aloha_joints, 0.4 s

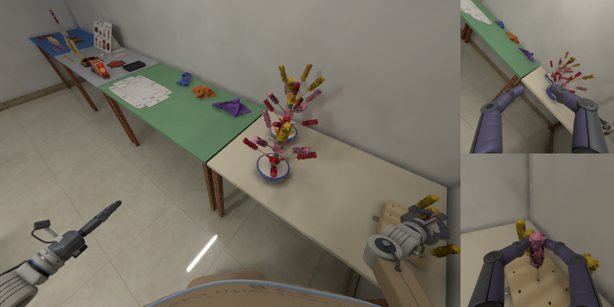R joints -12 11 18 82 50 -16 113, 241 -698 188, 26 -93 -24, -96 -27 0, 19, tips 0 -18 145, 0 17 146. L joints -33 25 22 110 -40 16 157, 347 312 273, 83 -53 -16, -28 -65 70, 41, tips 0 29 146, 0 -29 147. Torso joints 637. Base. Head -6 49. Camera 90 -8 764, 66 -7 -75, -10 -99 0
[-0.571, 0.444, 0.392, 1.922, -0.694, 0.281, 2.743, 0.33, 0.000, 0.029, 0.146, 0.000, -0.029, 0.147, -0.215, 0.186, 0.321, 1.431, 0.881, -0.271, 1.966, 0.15, 0.000, -0.018, 0.145, 0.000, 0.017, 0.146, 0.637, 0.000, 0.000, 0.000, -0.100, 0.849]

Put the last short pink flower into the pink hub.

[-0.571, 0.444, 0.392, 1.923, -0.694, 0.280, 2.744, 0.33, 0.000, 0.029, 0.146, 0.000, -0.029, 0.147, -0.199, 0.250, 0.283, 1.662, 0.770, -0.524, 1.905, 0.01, 0.000, -0.010, 0.142, 0.000, 0.006, 0.142, 0.637, 0.000, 0.000, 0.000, -0.102, 0.850]
